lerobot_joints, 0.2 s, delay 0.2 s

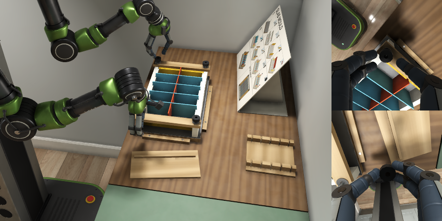R joints -15 7 108 36 -100 118, 480 -55 965, 0 -5 -100, -3 -100 5, 18, tips 0 -18 145, 12 17 147, -12 17 146. L joints 22 1 119 -9 -84 -168, 462 392 989, -5 -3 -100, 80 60 -6, 32, tips 0 25 146, 12 -24 146, -12 -24 146. Torso joints 711. Base. Camera 730 -963 1833, -13 75 -64, 99 17 0
{"right_j1.pos": -15.1, "right_j2.pos": 6.8, "right_j3.pos": 107.6, "right_j4.pos": 35.7, "right_j5.pos": -99.5, "right_j6.pos": 117.7, "right_grip.pos": 14, "right_thumb_x.pos": 0.0, "right_thumb_y.pos": -18.5, "right_thumb_z.pos": 145.0, "right_index_x.pos": 11.5, "right_index_y.pos": 16.9, "right_index_z.pos": 146.7, "right_middle_x.pos": -11.5, "right_middle_y.pos": 16.7, "right_middle_z.pos": 146.5, "left_j1.pos": 22.1, "left_j2.pos": 1.1, "left_j3.pos": 118.8, "left_j4.pos": -8.8, "left_j5.pos": -84.2, "left_j6.pos": -167.5, "left_grip.pos": 25, "left_thumb_x.pos": 0.0, "left_thumb_y.pos": 25.1, "left_thumb_z.pos": 145.7, "left_index_x.pos": 11.5, "left_index_y.pos": -24.3, "left_index_z.pos": 146.3, "left_middle_x.pos": -11.5, "left_middle_y.pos": -23.9, "left_middle_z.pos": 146.4, "t1.pos": 710.9, "forward.pos": 0.0, "left.pos": 0.0, "turn_left.pos": 0.0}

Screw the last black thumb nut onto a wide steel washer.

{"right_j1.pos": -27.2, "right_j2.pos": 13.0, "right_j3.pos": 104.4, "right_j4.pos": 37.7, "right_j5.pos": -106.8, "right_j6.pos": 113.3, "right_grip.pos": 3, "right_thumb_x.pos": 0.0, "right_thumb_y.pos": -8.6, "right_thumb_z.pos": 141.7, "right_index_x.pos": 11.5, "right_index_y.pos": 8.4, "right_index_z.pos": 144.0, "right_middle_x.pos": -11.5, "right_middle_y.pos": 9.0, "right_middle_z.pos": 144.2, "left_j1.pos": 22.1, "left_j2.pos": 1.1, "left_j3.pos": 118.9, "left_j4.pos": -8.8, "left_j5.pos": -84.2, "left_j6.pos": -167.5, "left_grip.pos": 26, "left_thumb_x.pos": 0.0, "left_thumb_y.pos": 24.3, "left_thumb_z.pos": 145.7, "left_index_x.pos": 11.5, "left_index_y.pos": -24.4, "left_index_z.pos": 146.2, "left_middle_x.pos": -11.5, "left_middle_y.pos": -24.2, "left_middle_z.pos": 146.3, "t1.pos": 710.9, "forward.pos": 0.0, "left.pos": 0.0, "turn_left.pos": 0.0}
